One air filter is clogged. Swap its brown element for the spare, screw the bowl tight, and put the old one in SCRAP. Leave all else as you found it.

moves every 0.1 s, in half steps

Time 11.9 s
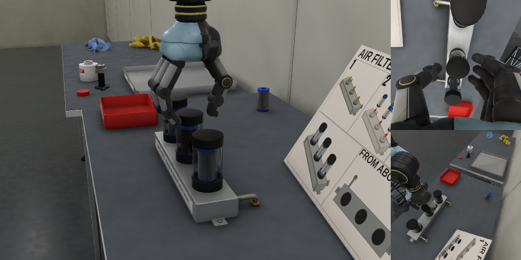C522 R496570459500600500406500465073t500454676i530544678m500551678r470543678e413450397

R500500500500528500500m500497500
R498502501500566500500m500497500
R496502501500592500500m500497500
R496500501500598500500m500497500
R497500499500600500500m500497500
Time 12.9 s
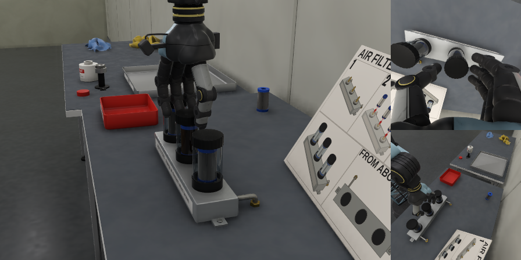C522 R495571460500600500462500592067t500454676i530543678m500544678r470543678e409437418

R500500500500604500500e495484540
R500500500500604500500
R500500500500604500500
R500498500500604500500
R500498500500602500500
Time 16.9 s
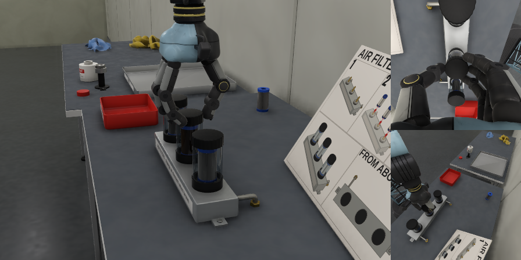C522 R495570460500600500403500476051t500464676i530524678m500538678r470525678e404431473

Rt500525492i500495497m500481496r500495497
R500500500500488500500t500525492r500493497
R500500500500452500500t500525492i500493498m500479496r500492498
R500498500500416500500
R500498500500398500500
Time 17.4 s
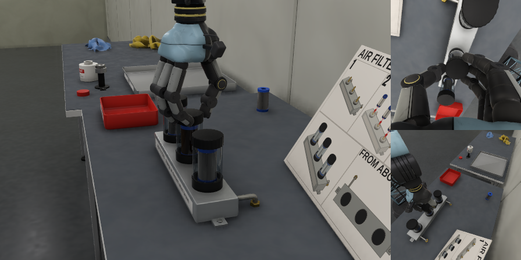C522 R496571460500600500419500442049t500466675i530522676m500538679r470524677e405431470

R498498501500394500500m500478495
R498498501502396499500e500492453
R500498500502398499500
R499498498502400499500
R499498498500400500500
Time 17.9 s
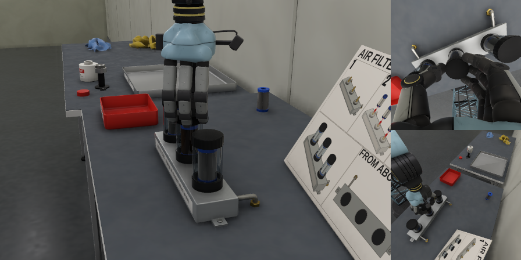C522 R495570461500600500494500400049t500466675i530522676m500538679r470524677e405430461

R499498498502400499500
R499498498502400499500
R501498497502400499500
R501498496500400500500
R501498496500400500500
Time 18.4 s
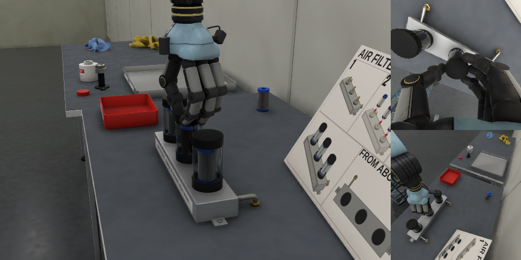C522 R494570460500600499573499431049t500466675i530522676m500538679r470524677e405429452

R503498497502400499500e505502454
R503498497503400501500
R503498497501400502500
R505498496500400500500
R505498496500400500500
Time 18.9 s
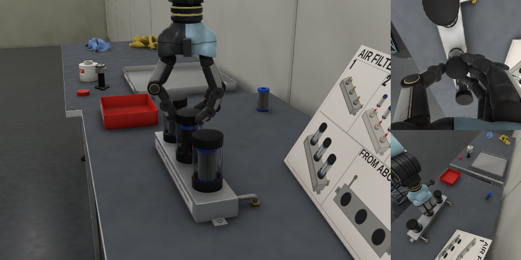C522 R494570460500600499599500511049t500466675i530522676m500538679r470523677e406429442

R505498496502400499500
R506498498500400500500
R506498498500398500500
R506498498500396500500e508514452
R506498500500396500500
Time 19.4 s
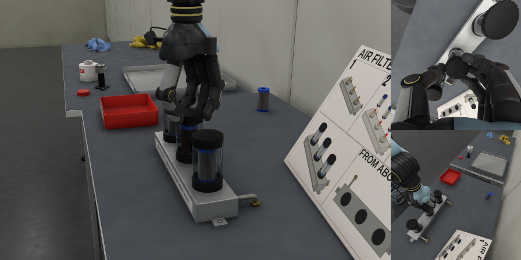C522 R494570459500600500554500584049t500466675i530522676m500538679r470523677e406431432

R506498500500396500500
R506498500500396500500
R506498500500394500500
R507498502500394500500
R505498502500396500500
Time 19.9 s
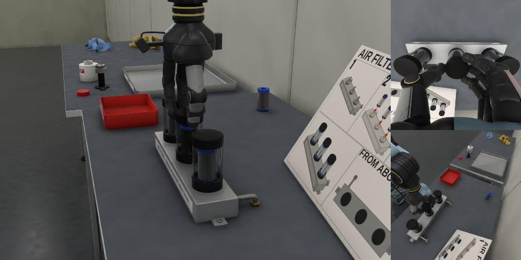C522 R495570459500600500467500594049t500466675i530522676m500538679r470523677e408435420

R505498502499396498500e512524449
R505498502499396498500
R503498503499394498500
R504498505500394500500
R501498504499396498500
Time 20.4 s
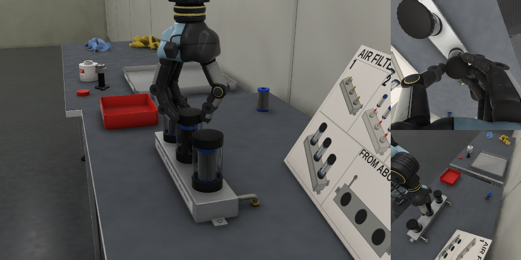C522 R495571459499600500405499532049t500466675i530522676m500538679r470524677e411442408

R501498504499396498500
R501498504499398498500
R501498504500412500500
R501498502501446497500
Re499510485
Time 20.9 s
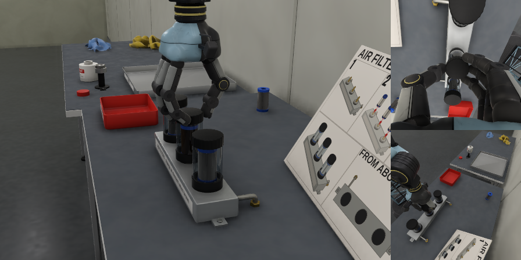C522 R495571460500600500407500464049t500466675i530522676m500538679r470524677e413449398

hold
R500498500500502500500
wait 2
Rt500522493i500496499m500481496
Rt500510497i500498499m500491498r500497499
Rt500499500i500501500m500500501r500501500
R500498500m500501500
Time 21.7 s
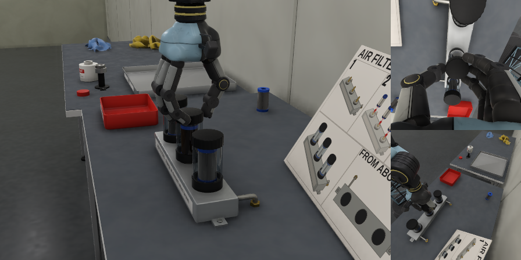C522 R495570460500600500407500464052t500465676i530523676m500540679r470525677e413449398

Rt500499500i500501500r500501500
Ri500501500r500501500
Rt500498500i500502500m500501500r500502500
Rt500494500i500508500m500505500r500507500
Rt500489500i500518501m500509499r500517500
Ri500519501m500509499r500519500
Rt500494500i500513501m500504499r500512501
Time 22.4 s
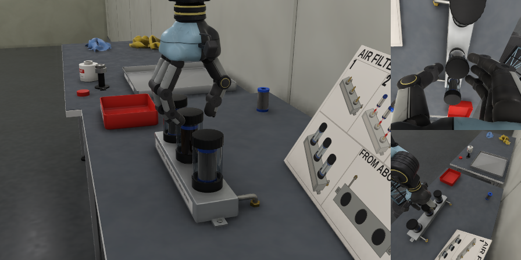C522 R496570460500600500406500465068t500456676i530538677m500548678r470539677e413449398

Rt500498500m500499500
Rr500500501
R498500501500528500500m500497500
R497502499500566500500m500497500
R497500499500592500500m500497500
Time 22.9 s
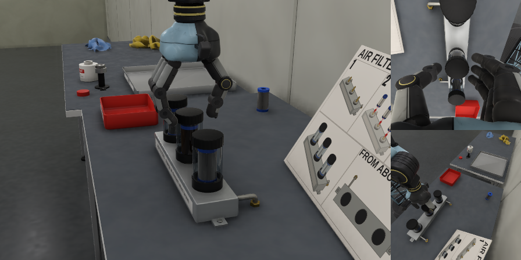C522 R495571459500600500401500484069t500455676i530543678m500547678r470544678e412447400

R498500501500602500500m500497500
R500500500500604500500
R500500500500604500500
R500498500500604500500e492476543
R499498498500604500500
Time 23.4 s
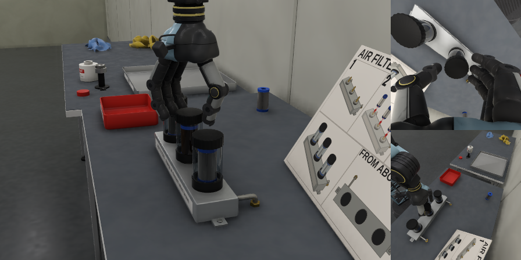C522 R495571460500600500426500567066t500455676i530543678m500544678r470543678e410439413

R499500498500604500500
R500500500500604500500
R501500502500604500500
R500498500501604502500
R500500500500604500500
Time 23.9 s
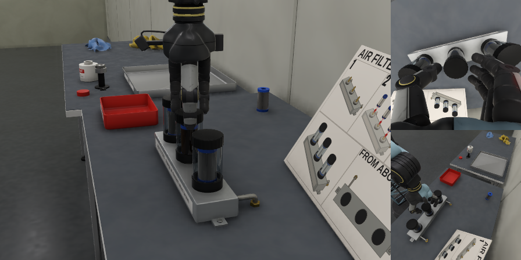C522 R495571460500600500508500600066t500455676i530543678m500544678r470543678e408434425

R500498500500604500500
R498500501500604500500
R500498500500604500500
R500500500500604500500
R500500500500602500500e498494535
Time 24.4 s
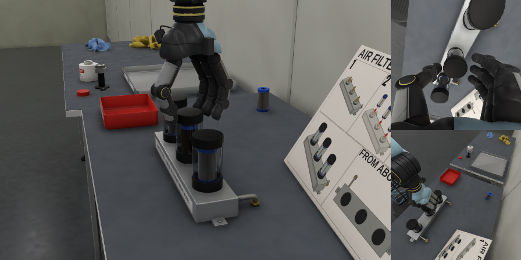C522 R495570460500600500584500555066t500455676i530543678m500544678r470543678e407431436

R500500500500602500500
R498500501500600500500
R498500501500600500500
R498500501500598500500
R500500500500600500500
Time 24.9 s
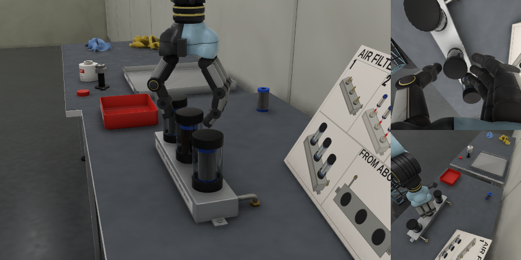C522 R495570460500600500596500471066t500455676i530543678m500544678r470543678e406429445

R500500500500600500500
R501500502500600500500
R500500500500598500500
R500498500500598500500e498500530
R500498500498600501500
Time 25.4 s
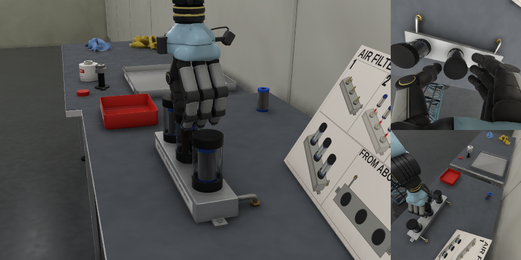C522 R495570460500600501539500408066t500455676i530543678m500544678r470543678e405429454

R502500499498600501500
R500502500500600500500
R500500500500598500500
R499500498500598500500
R500500500498600501500
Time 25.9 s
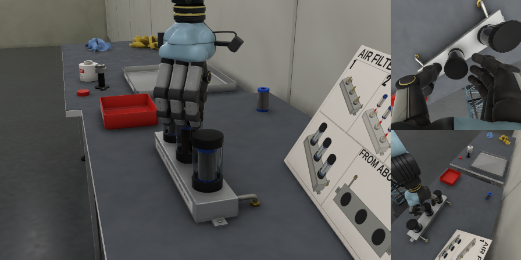C522 R495570460500600501455501411066t500455676i530543678m500544678r470543678e405430464

R498502501498600501500
R500498500497600499500e496504536
R500498500499600498500
R500500500500576500500
R500500500500536500500
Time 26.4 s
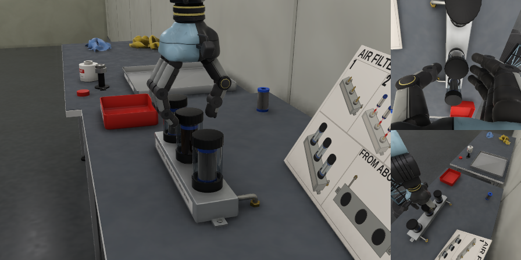C522 R495570460500600500404500473066t500455676i530543678m500544678r470543678e404431472

R500500500
hold
R500500500500500500500
hold
hold
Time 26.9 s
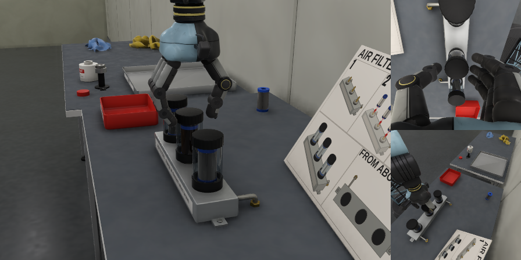C522 R495570460500600500403500477066t500455676i530543678m500544678r470543678e404431473

Rt500502500i500498501m500498500r500497500
Rt500506500i500495501m500494500r500494500
Rt500509500i500491500m500491500r500491500
Rt500511500i500489500m500489500r500489500
Rt500512500i500488500m500498500r500488500
Rt500508500i500488500m500501500r500488500
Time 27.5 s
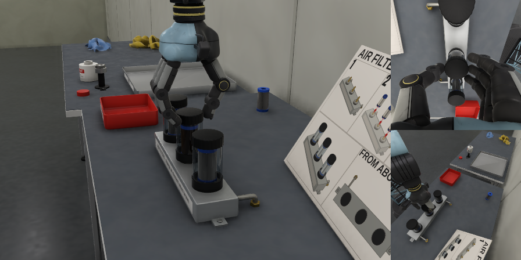C522 R495570460500600500403500476052t500463676i530532678m500538679r470532678e404431473

Rt500499500i500488500r500489500
Rt500506498i500499499m500492499r500499499
Rt500516495i500498498m500486497r500497497
Rt500526491i500495497m500483496r500494496
R500500500500488500500t500526491i500493497r500492497
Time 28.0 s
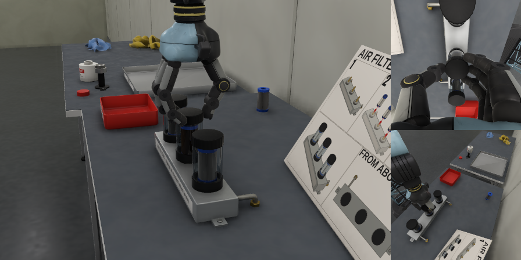C522 R496570460500600500403500476050t500465676i530524677m500539678r470525677e404431473

R498498501500452500500t500526492i500493498m500481496r500491498
R498496501500416500500
R498496501500398500500t500525492r500492498
R498496501500394500500m500480496
R497496499500394500500
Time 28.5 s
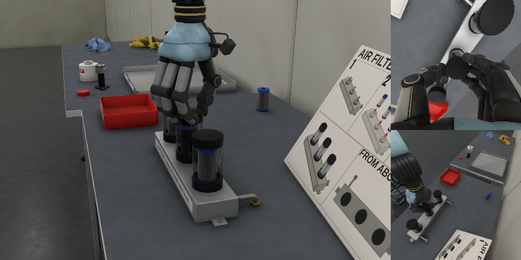C522 R496570461500600499437500422049t500466675i530523676m500539678r470524677e405430466

R497496499502396499500
R499496498502398499500
R499496496500400500500
R499496496500400500500
R499496496500400500500
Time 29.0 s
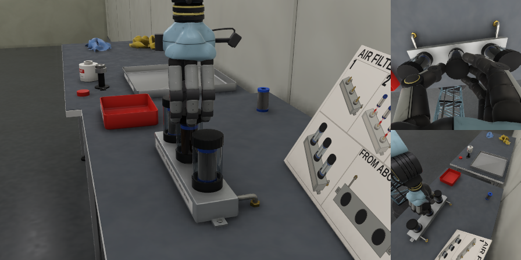C522 R495570461500600499511499401049t500466675i530522676m500539678r470524677e405429458

R501496496502398499500
R501496496502398499500e502500453
R502496495502398499500
R502496495500400500500
R502496495500400500500
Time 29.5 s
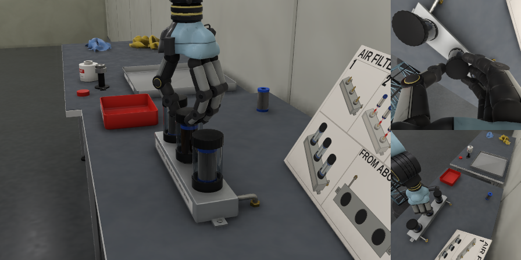C522 R494570460500600500588500452049t500466675i530522676m500539678r470524677e405429448

R505496496500400500500
R505496496500398500500
R505496496500398500500
R505496496500398500500
R506496498500400500500
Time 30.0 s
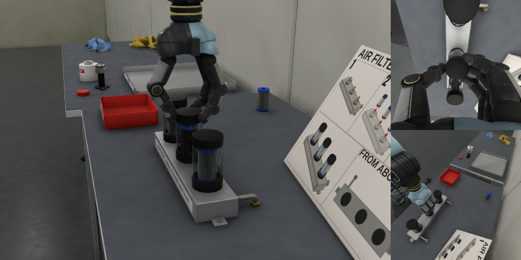C522 R494570459500600500593500536049t500466675i530522676m500539678r470524677e405430439

R506496498500398500500
R506496498500396500500e507512449
R506496500500394500500
R506494500500394500500
R506494500500394500500
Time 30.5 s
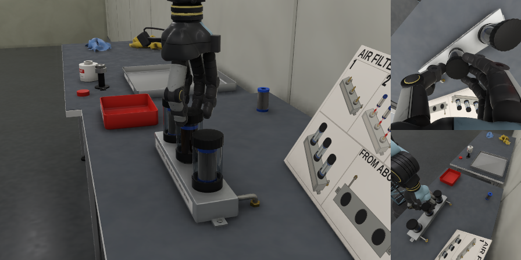C522 R494570459500600500530500595049t500466675i530522676m500539678r470524677e407432427

R507494502500394500500
R505494502500394500500
R505494502500394500500
R505494502499396498500
R503494503499396498500
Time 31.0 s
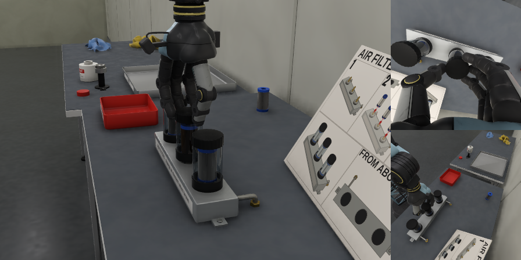C522 R495570459500600500443500582049t500467675i530522676m500539678r470524677e409437416

R501494504499394498500
R501494504500394500500e510530445
R501494504500394500500
R501494504499396498500
R499494503501398497500
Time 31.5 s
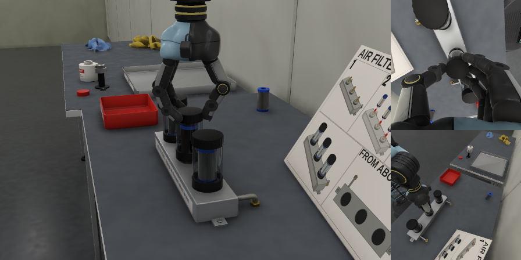C522 R496570459499600500400499505049t500467675i530522676m500539679r470525677e412445404

R499492503501412497500
R499490498500446500500
R501492502500480500500
hold
hold
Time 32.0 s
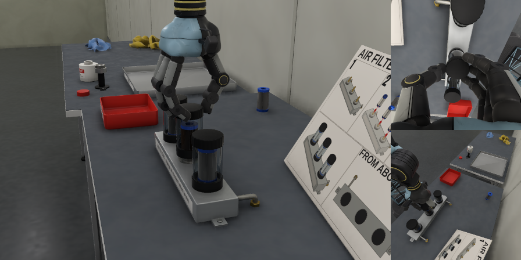C522 R496568460500600500407500464049t500467675i530522676m500539679r470525677e412448398

hold
hold
R497472499500514500500m500479495r500493498
R499446498500528500500
R498426501500538500500
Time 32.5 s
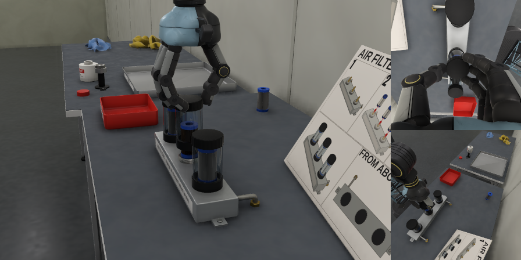C522 R495563459500600500404500473049t500467675i530522676m500540679r470525677e410445400

R501428502500538500500
R499432498500536500500
R492442496500532500500
R473462490500532500500
R457486486501532502500
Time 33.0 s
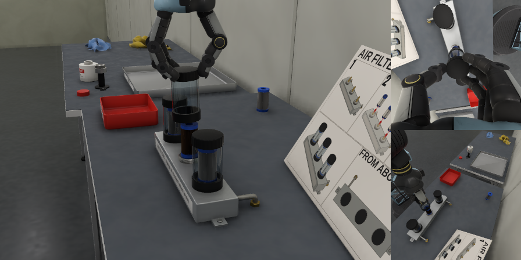C522 R492548458501600500400501506049t500467675i530522676m500540679r470525677e400435405

R442510480501536502500e455470504
R439526479501538502500
R439538479500540500500
R443544482500538500500
R447550483501538502500
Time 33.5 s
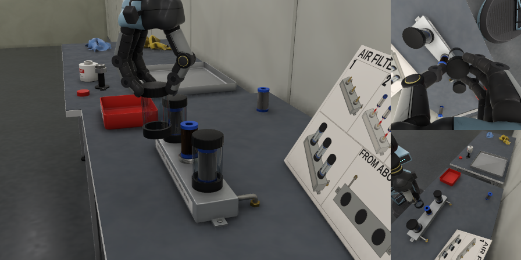C522 R478556454501600500408501538049t500467675i530522676m500540679r470525677e390428408

R452552485501540502500
R456556484501540502500
R457558488500540500500
R462562488500538500500
R467562491500538500500
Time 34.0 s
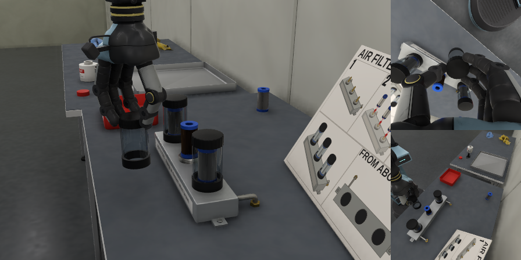C522 R467571450500600500426500568049t500468675i530522676m500540679r470525677e389426411

R479552495500532500500
R490542497500524500500
R497534499500518500500
R498530501500516500500
R497518499
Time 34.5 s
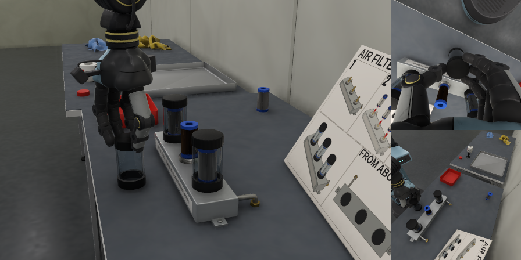C522 R465581450500600500441500581049t500467675i530522676m500540679r470525677e394428414

R500508500500504500500
hold
R500502500
hold
Rt500512497i500497499m500489498r500497500
Rt500499500i500499500m500499500r500499500
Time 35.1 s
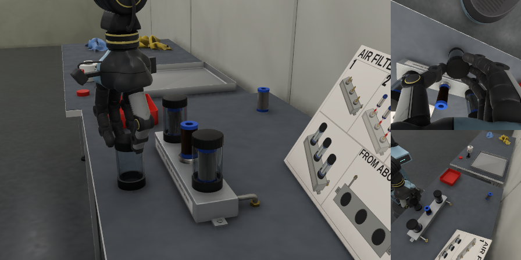C522 R465581450500600500442500581049t500467675i530523676m500540679r470525677e394428414

Ri500501500m500501500r500501500
hold
Rt500500499i500502500m500501500r500502500
Ri500502500m500501500r500502500
Rt500496500i500507501m500505500r500506500
Rt500491500i500517501m500508499r500515500
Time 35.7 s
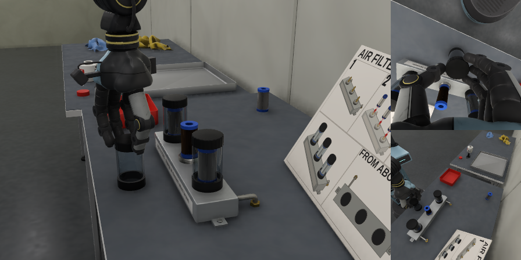C522 R465582450500600500442500581057t500463675i530527677m500544679r470529677e394428414

Rt500486500i500522501m500509499r500519500
Rt500490501i500515501m500505500r500513501
Rt500496500i500506500m500501500r500506500
Ri500501500m500498500
R500486500500502500500t500501500m500497500
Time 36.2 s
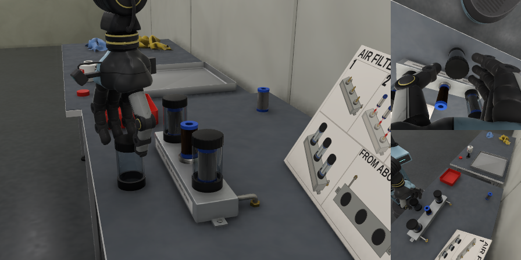C522 R465582450500600500442500581072t500454675i530544678m500549678r470544678e395428414

R500462500500504500500m500497500
R504444501500506500500m500497500
R512444504500506500500m500497500
R536454511500508500500m500497500
R564462519499510503500m500497500
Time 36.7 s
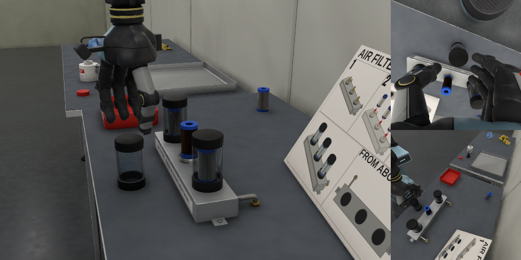C522 R470569451501600500446500584068t500454676i530544678m500545678r470544678e389424416

R589472530501512502500
R603484533500512500500
R598496531500512500500e573544502
R585506529500510500500e569544503
R561522521499508498500e554538504
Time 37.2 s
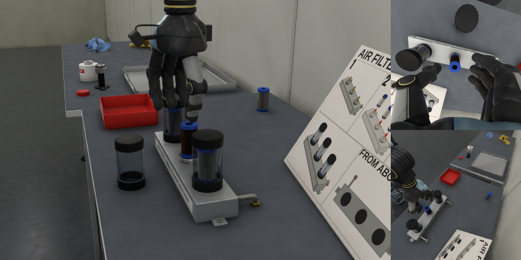C522 R492567459499600500455499589066t500454676i530544678m500544678r470544678e404433417

R533536509499506498500e538528505
R510548503499506498500e529520503
R500552500499506498500
R498542501
R500522500
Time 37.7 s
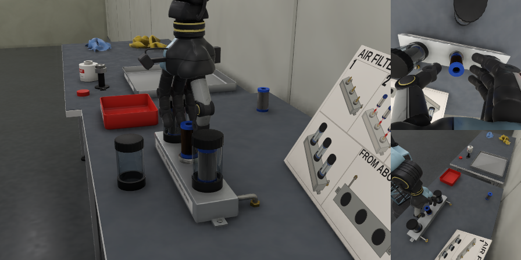C522 R495578459500600500459500591066t500454676i530544678m500544678r470544678e413439418

R500504500
hold
hold
Rt500502500i500499500m500498500r500499500
Rt500505500i500495500m500495500r500495500
Rt500508500i500492500m500491500r500492500
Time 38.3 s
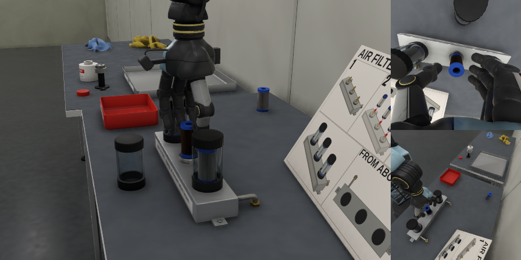C522 R495578459500600500459500591061t500456676i530541678m500541678r470542678e413439418

Rt500511500i500489500m500489500r500489500
Rt500512500i500489500m500488500r500489500
Rt500512500i500489500m500488500r500489500
Rt500506500i500495500m500495500r500491500
Rt500505500i500496500m500495500r500496500
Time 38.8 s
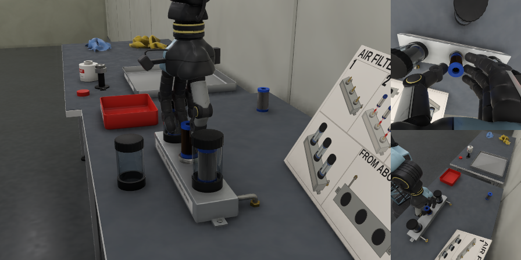C522 R495578459500600500458500591034t500470676i530528678m500527678r470527678e413439418

Rt500501500i500501500m500499499r500501500
Rt500504499i500499500m500497499r500501500
Rt500508497i500497499m500495498r500498499
Rt500511497i500495499m500493499r500495499
R500496500t500509497m500493498
R500478500500498500500t500508498i500496500m500491498r500496500
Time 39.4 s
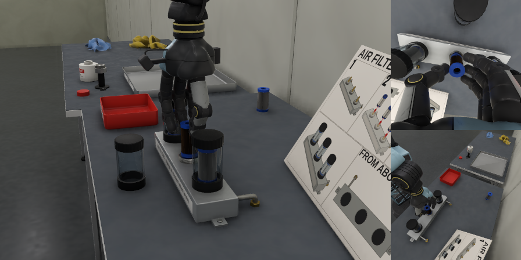C522 R495578459500600500458500591030t500475675i530524677m500528679r470523677e413439418

R500458500500494500500t500508498m500488497
R500444500500492500500i500498500r500498500
R498444501500492500500i500498499
R484446510500490500500t500507498
R467448527500488500500t500506499i500499500m500490498
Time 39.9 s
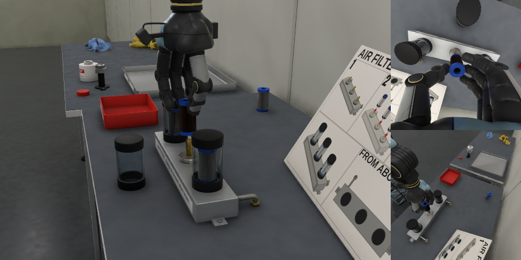C522 R493565461500600500452500588030t500475675i530521676m500528679r470521677e406434418

R445454549500486500500t500505499i500501501
R433462567500484500500t500504499r500501500
R426474578501484502500t500503499m500491498
R425482586501484502500t500502499i500502500m500492498r500502500
R430492589501482502500t500501500
